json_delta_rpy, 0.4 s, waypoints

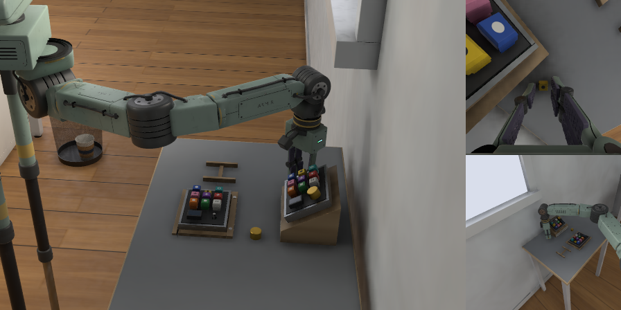R 825 -111 834, 0 1 -100, -67 74 1, 28. Base. Camera 603 -1417 1694, 4 85 -52, 100 -3 2

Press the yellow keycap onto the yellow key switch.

{"arm": {"position": {"x": 0.0, "y": 0.0, "z": -10.0}, "rotation": {"roll": 0.0, "pitch": -0.1, "yaw": -0.3}}, "base": {"forward": -0.7, "left": 0.3, "turn_left": 0.0}}
